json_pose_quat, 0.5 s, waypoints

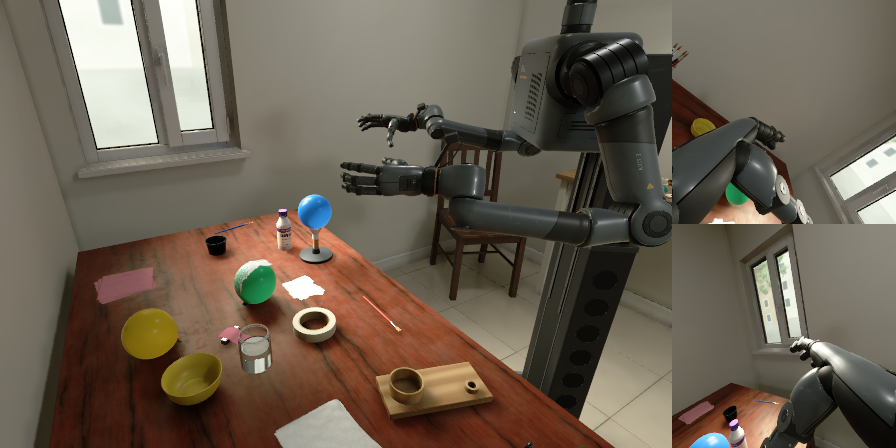R 532 -320 397, 67 48 -56, 72 -61 34, 96, tips 17 -36 107, 32 130 106, 6 131 107, -20 131 104. L 509 211 424, 69 -72 0, -72 -69 4, 96, tips 17 13 122, 29 -106 123, 6 -107 125, -18 -107 121. Base. Camera 444 1058 648, 15 -91 -40, -99 -16 -1
{"right": {"position": [0.532, -0.320, 0.397], "rotation": [0.045, -0.767, -0.439, -0.465], "gripper": 0.096, "thumb": [0.017, -0.036, 0.107], "index": [0.032, 0.130, 0.106], "middle": [0.006, 0.131, 0.107], "ring": [-0.020, 0.131, 0.104]}, "left": {"position": [0.509, 0.211, 0.424], "rotation": [0.291, 0.658, -0.263, 0.643], "gripper": 0.096, "thumb": [0.017, 0.013, 0.122], "index": [0.029, -0.106, 0.123], "middle": [0.006, -0.107, 0.125], "ring": [-0.018, -0.107, 0.121]}, "base": [0.000, 0.000, 0.000]}

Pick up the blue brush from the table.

{"right": {"thumb": [0.016, -0.037, 0.105], "index": [0.032, 0.129, 0.107]}, "base": [0.000, 0.000, -0.243]}
